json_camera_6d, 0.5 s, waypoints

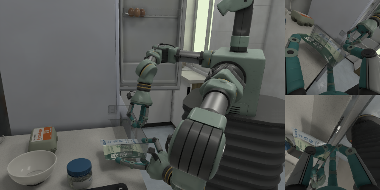R -20 130 987, -16 99 3, 96 15 22, 0, tips 0 -11 145, 5 3 145, -5 3 145. L -9 203 828, -61 -26 75, 41 -91 2, 102, tips 0 39 145, 79 -46 142, -35 -30 147. Camera 1439, 2 -95 -32
{"right": {"position": [-0.020, 0.130, 0.987], "rotation": [-0.213, -0.060, 0.975, 0.964, 0.150, 0.220], "gripper": 0.000, "thumb": [0.000, -0.011, 0.145], "index": [0.005, 0.003, 0.145], "middle": [-0.005, 0.003, 0.145]}, "left": {"position": [-0.009, 0.203, 0.828], "rotation": [-0.682, -0.319, -0.658, 0.410, -0.912, 0.017], "gripper": 0.102, "thumb": [0.000, 0.039, 0.145], "index": [0.079, -0.046, 0.142], "middle": [-0.035, -0.030, 0.147]}}

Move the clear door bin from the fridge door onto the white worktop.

{"right": {"position": [-0.031, 0.155, 1.002], "rotation": [-0.255, -0.033, 0.966, 0.958, 0.128, 0.257], "gripper": 0.026, "thumb": [0.000, 0.011, 0.131], "index": [-0.022, -0.013, 0.120], "middle": [0.023, -0.013, 0.121]}, "left": {"position": [-0.006, 0.226, 0.840], "rotation": [-0.685, -0.273, -0.676, 0.351, -0.936, 0.022], "gripper": 0.088, "thumb": [0.000, 0.031, 0.144], "index": [0.079, -0.046, 0.142], "middle": [-0.028, -0.016, 0.146]}}
